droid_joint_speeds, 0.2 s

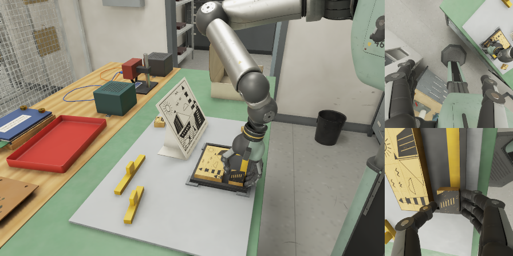R joints 78 41 -117 127 -73 -37 35, 352 -217 52, 15 -12 -98, -76 62 -19, 48, tips 0 -33 145, 23 33 146, 0 33 146, -23 33 146. L joints 155 36 -101 130 -75 58 -82, 311 126 523, 0 0 -100, 0 -100 0, 126, tips 0 76 145, 23 -74 147, 0 -74 147, -23 -74 147. Torso joints 904. Base. Camera 728 335 611, -32 -79 -52, -92 38 -1

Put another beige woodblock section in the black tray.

[0.15, -0.21, -0.26, 0.02, -0.06, -0.17, 0.32, 0.61, 0.000, 0.000, 0.000, 0.000, 0.000, 0.000, 0.000, -0.005, 0.004, 0.000, 0.000, 0.000, 0.00, -0.02, 0.01, 0.00, 0.01, 0.00, 0.02, 0.00, 0.000, 0.000, 0.000, 0.000, 0.000, 0.000, 0.000, 0.000, 0.000, 0.000, 0.000, 0.000, 0.001, 0.000, 0.000, 0.00]
